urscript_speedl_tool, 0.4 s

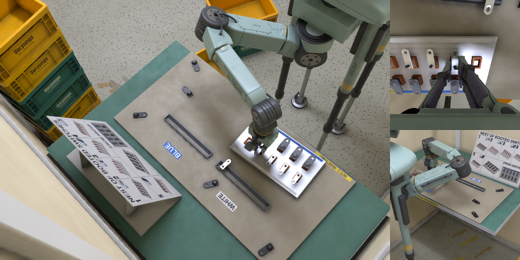R 122 1316 568, 0 100 0, -75 0 67, 14. Base. Camera 1376, -7 90 44, 100 8 0

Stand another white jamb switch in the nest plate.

speedl(in_tool([-0.003, -0.001, 0.011, 0.00, 0.00, 0.00]), a=5)
rq_move(239)
set_base([0.000, 0.000, 0.000])
